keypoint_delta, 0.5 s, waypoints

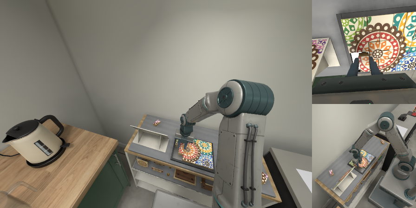R 172 686 414, -4 99 -13, 95 0 -31, 28. Base. Camera 1556, 0 62 78, 100 0 0

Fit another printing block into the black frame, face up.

R502512501525501492474501509 B500500500
